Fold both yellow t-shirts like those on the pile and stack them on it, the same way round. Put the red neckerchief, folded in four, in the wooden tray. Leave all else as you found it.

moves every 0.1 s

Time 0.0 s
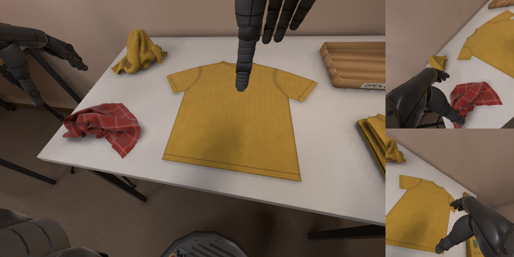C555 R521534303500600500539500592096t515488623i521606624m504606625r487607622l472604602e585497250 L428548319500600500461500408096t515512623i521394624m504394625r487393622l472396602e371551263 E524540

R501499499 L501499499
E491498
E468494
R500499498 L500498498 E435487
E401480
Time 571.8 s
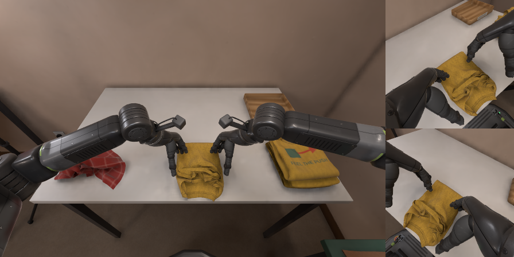C546 R526618326472589463476531592096t515487623i521604625m504607625r487607621l472605602e617563286 L492618326528589463477469408096t515512623i521394624m504394625r487393622l472396602e402583289 E500542

R500499518 L500499519 B482500500
R500499517 L500500518 B482500500
R499498516 L500498516 B482500500
R500499517 L499499517 B482500500
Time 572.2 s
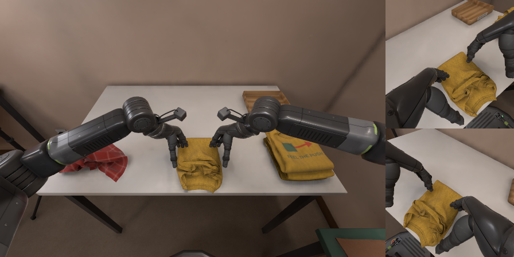C546 R526618334472589463476531592096t515487623i521604625m504607625r487607621l472605602e614563289 L493618333528589463477469408096t515512623i521394624m504394625r487393622l472396602e405583291 E500542

R500499517 L499499517 B482500500
R500499517 L500499517 B482500500
R500499516 L500498516 B483500500
R500499516 L500499516e506495506 B483500500
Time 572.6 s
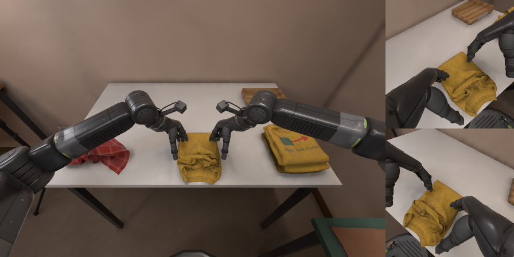C546 R526618340472589463476531592096t515487623i521604625m504607625r487607621l472605602e611564290 L492618340528589463477469408096t515512623i521394624m504394625r487393622l472396602e407582292 E500542

R500499515 L500499515 B485500500
R500499514 L500499514 B485500500
R499499513 L499499513 B486500500
R500499513 L499499513 B486500500
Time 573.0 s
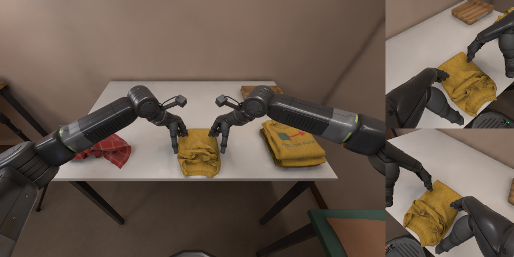C546 R526618347472589463476531592096t515487623i521604625m504607625r487607621l472605602e608564293 L492618347528589463477469408096t515512623i521394624m504394625r487393622l472396602e410581295 E500542

R500498511 L500498511 B488500500
R500499510 L500499510 B489500500
R500499510e494497505 L500499510 B490500500
R500499509 L500499509 B491500500
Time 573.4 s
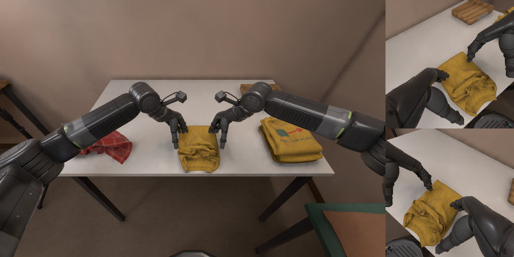C546 R526618351472589463476531592096t515487623i521604625m504607625r487607621l472605602e606564295 L492618351528589463477469408096t515512623i521394624m504394625r487393622l472396602e412580296 E500542

R499498507 L500499507 B492500500
R499499505 L499499505 B493500500
R500499504 L500499504 B495500500
R500499503 L500498503 B496500500
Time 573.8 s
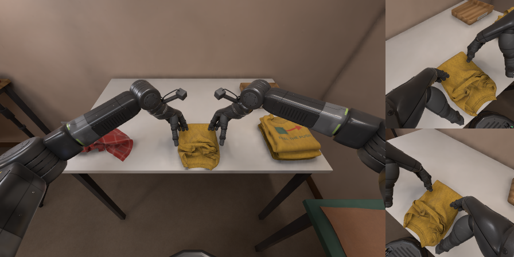C546 R526618355472589463477531592096t515487623i521604625m504607625r487607621l472605602e604563296 L492618354528589464477469408096t515512623i521394624m504394625r487393622l472396602e414580298 E500542

L500499502
hold
hold
hold
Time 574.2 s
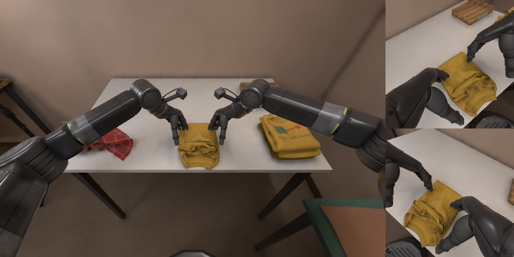C546 R526618355472589463476531592096t515487623i521604625m504607625r487607621l472605602e604563296 L492618355528589464477469408096t515512623i521394624m504394625r487393622l472396602e414580298 E500542

hold
hold
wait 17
R499502499 L501502499
R498505499 L502506499
